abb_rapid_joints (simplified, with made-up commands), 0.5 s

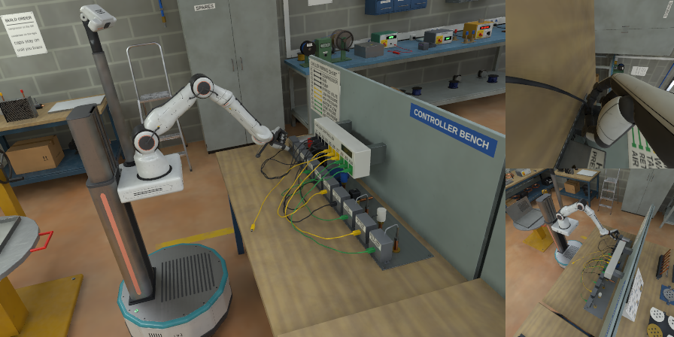R joints -8 52 93 -49 -43 -19, 812 217 31, 79 1 -61, -1 100 0, 1, tips 23 50 154, 33 81 157, 9 64 89, -14 61 79, -32 60 72. Torso joints 546. Base. Camera 285 -1568 912, 14 87 -47, 97 -22 -11
MoveAbsJ [-8.1,51.9,93.3,-48.8,-42.7,-19.3], v10, fine, tool0;
g_MoveTo 1.1;
Set_thumb [23.0,50.2,154.2];
Set_index [32.7,80.8,157.0];
Set_middle [8.8,64.3,89.1];
Set_ring [-14.4,61.3,79.2];
Set_little [-31.7,59.6,71.7];
Set_torso [546.5];
Set_base [0.0,0.0,0.0];

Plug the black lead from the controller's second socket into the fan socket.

MoveAbsJ [-8.1,52.9,91.4,-50.2,-42.3,-18.0], v20, fine, tool0;
g_MoveTo 0.1;
Set_thumb [26.6,72.1,143.3];
Set_index [29.7,63.1,146.6];
Set_middle [8.8,64.3,88.8];
Set_ring [-14.6,61.2,79.0];
Set_little [-31.4,60.3,71.1];
Set_base [0.1,0.0,0.0];
